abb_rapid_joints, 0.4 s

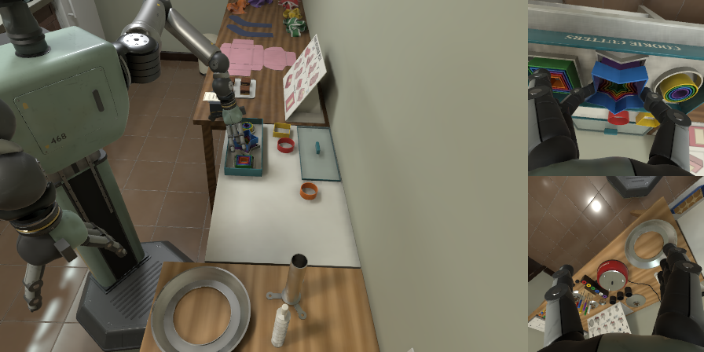R joints 145 38 -126 121 -70 36 76, 440 -205 355, 0 0 -100, 0 100 0, 126, tips 0 -75 145, 23 74 147, 0 74 147, -23 74 147. L joints 81 137 -116 130 -44 -19 21, 158 562 69, 24 14 -96, -61 79 -4, 65, tips 0 45 145, 23 -93 137, 0 -38 146, -23 -93 137. Torso joints 770. Base. Camera 860 -241 896, -41 58 -70, 79 62 5
T_ROB_R: MoveAbsJ [145.0,38.2,-126.1,121.4,-70.2,35.9,75.9], vmax, fine, tool0;
T_ROB_R: g_MoveTo 126.1;
T_ROB_R: Set_thumb [0.0,-75.3,145.1];
T_ROB_R: Set_index [23.0,73.6,146.7];
T_ROB_R: Set_middle [0.0,73.6,146.7];
T_ROB_R: Set_ring [-23.0,73.6,146.7];
T_ROB_L: MoveAbsJ [81.1,137.0,-116.0,129.8,-43.9,-18.9,20.6], vmax, fine, tool0;
T_ROB_L: g_MoveTo 64.8;
T_ROB_L: Set_thumb [0.0,44.8,144.9];
T_ROB_L: Set_index [23.0,-92.8,137.0];
T_ROB_L: Set_middle [0.0,-37.6,146.4];
T_ROB_L: Set_ring [-23.0,-93.1,136.9];
Set_torso [769.5];
Set_base [0.0,0.0,0.0];

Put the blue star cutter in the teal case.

T_ROB_R: MoveAbsJ [144.8,38.3,-126.1,121.5,-70.1,35.7,76.0], vmax, fine, tool0;
T_ROB_L: MoveAbsJ [81.9,135.2,-120.4,127.7,-40.1,-20.1,18.7], vmax, fine, tool0;
T_ROB_L: g_MoveTo 49.8;
T_ROB_L: Set_thumb [0.0,42.7,144.5];
T_ROB_L: Set_index [23.0,-92.7,137.1];
T_ROB_L: Set_middle [0.0,-33.3,146.0];
T_ROB_L: Set_ring [-23.0,-93.0,136.9];
Set_torso [771.5];
Set_base [0.1,0.0,0.0];
